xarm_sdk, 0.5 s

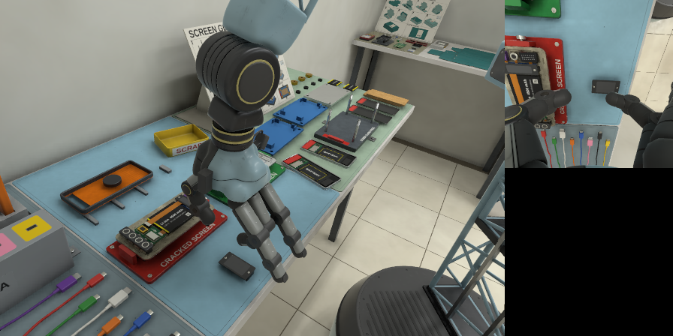R 714 129 866, 0 0 -100, -78 63 0, 52, tips 0 -39 162, 30 125 157, 0 36 164, -30 125 157. Camera 740 554 1285, -12 -82 -56, -99 7 10
arm.set_servo_cartesian([713.6, 129.2, 865.6, -179.8, 0.0, -129.1])
arm.set_gripper_position(292)
arm.move_thumb(0.0, -39.1, 161.7)
arm.move_index(30.3, 124.6, 156.8)
arm.move_middle(0.0, 36.5, 163.9)
arm.move_ring(-30.3, 124.6, 156.8)

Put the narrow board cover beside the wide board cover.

arm.set_servo_cartesian([773.5, 46.8, 867.6, -180.0, 0.0, -129.1])
arm.set_gripper_position(293)
arm.move_thumb(0.0, -39.3, 161.7)
arm.move_index(30.3, 124.9, 156.5)
arm.move_middle(0.0, 36.6, 164.1)
arm.move_ring(-30.3, 124.9, 156.5)
